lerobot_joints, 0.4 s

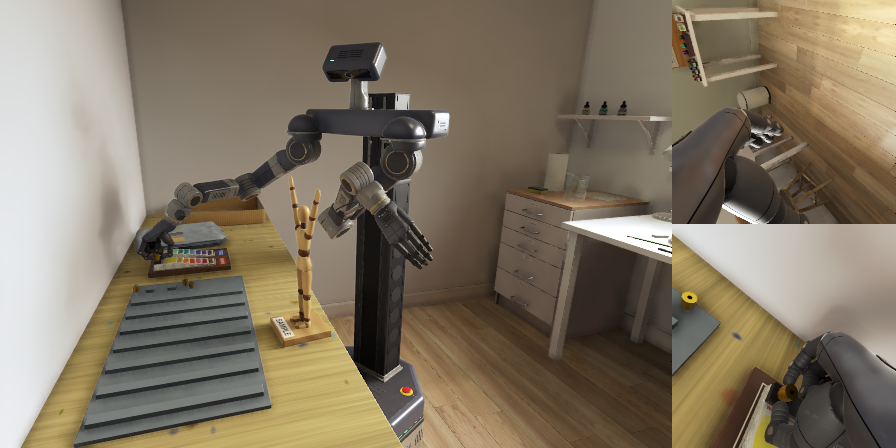R joints 66 59 -83 83 32 -66 46, 557 -400 50, -1 0 -100, 89 -45 -1, 9, tips 18 30 107, 18 63 108, 7 44 68, -10 41 60, -22 41 55. L joints -69 46 81 135 -95 -93 -35, 199 341 186, -70 29 -65, -58 -76 29, 96, tips 15 12 123, 21 -106 124, 4 -106 125, -13 -107 122, -28 -104 102. Torso joints 515. Base. Camera 1057 882 533, -70 -66 -27, -69 72 1
{"right_j1.pos": 66.3, "right_j2.pos": 58.6, "right_j3.pos": -83.3, "right_j4.pos": 83.2, "right_j5.pos": 32.2, "right_j6.pos": -65.6, "right_j7.pos": 46.4, "right_grip.pos": 9, "right_thumb_x.pos": 17.8, "right_thumb_y.pos": 29.9, "right_thumb_z.pos": 106.5, "right_index_x.pos": 17.7, "right_index_y.pos": 63.4, "right_index_z.pos": 107.9, "right_middle_x.pos": 6.7, "right_middle_y.pos": 44.0, "right_middle_z.pos": 68.1, "right_ring_x.pos": -9.6, "right_ring_y.pos": 41.0, "right_ring_z.pos": 60.3, "right_little_x.pos": -22.0, "right_little_y.pos": 40.7, "right_little_z.pos": 54.5, "left_j1.pos": -68.9, "left_j2.pos": 45.6, "left_j3.pos": 80.8, "left_j4.pos": 135.0, "left_j5.pos": -95.4, "left_j6.pos": -93.4, "left_j7.pos": -35.2, "left_grip.pos": 100, "left_thumb_x.pos": 15.0, "left_thumb_y.pos": 12.0, "left_thumb_z.pos": 123.1, "left_index_x.pos": 21.1, "left_index_y.pos": -105.7, "left_index_z.pos": 124.2, "left_middle_x.pos": 4.0, "left_middle_y.pos": -106.2, "left_middle_z.pos": 125.3, "left_ring_x.pos": -12.5, "left_ring_y.pos": -106.9, "left_ring_z.pos": 121.5, "left_little_x.pos": -28.2, "left_little_y.pos": -104.4, "left_little_z.pos": 102.2, "t1.pos": 515.2, "forward.pos": 0.0, "left.pos": 0.0, "turn_left.pos": 0.0}

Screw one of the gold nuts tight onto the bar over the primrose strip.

{"right_j1.pos": 70.6, "right_j2.pos": 64.4, "right_j3.pos": -85.1, "right_j4.pos": 73.9, "right_j5.pos": 71.1, "right_j6.pos": -51.1, "right_j7.pos": -11.4, "right_grip.pos": 6, "right_thumb_x.pos": 17.8, "right_thumb_y.pos": 32.9, "right_thumb_z.pos": 105.5, "right_index_x.pos": 17.7, "right_index_y.pos": 60.6, "right_index_z.pos": 106.9, "right_middle_x.pos": 5.7, "right_middle_y.pos": 43.9, "right_middle_z.pos": 73.8, "right_ring_x.pos": -9.6, "right_ring_y.pos": 40.0, "right_ring_z.pos": 66.0, "right_little_x.pos": -20.9, "right_little_y.pos": 39.2, "right_little_z.pos": 59.4, "left_j1.pos": -68.9, "left_j2.pos": 45.5, "left_j3.pos": 80.9, "left_j4.pos": 135.0, "left_j5.pos": -95.3, "left_j6.pos": -93.4, "left_j7.pos": -35.2, "left_grip.pos": 100, "left_thumb_x.pos": 15.0, "left_thumb_y.pos": 12.0, "left_thumb_z.pos": 123.1, "left_index_x.pos": 21.1, "left_index_y.pos": -105.7, "left_index_z.pos": 124.2, "left_middle_x.pos": 4.0, "left_middle_y.pos": -106.2, "left_middle_z.pos": 125.3, "left_ring_x.pos": -12.6, "left_ring_y.pos": -106.9, "left_ring_z.pos": 121.5, "left_little_x.pos": -28.2, "left_little_y.pos": -104.4, "left_little_z.pos": 102.2, "t1.pos": 515.3, "forward.pos": 0.0, "left.pos": 0.0, "turn_left.pos": 0.0}
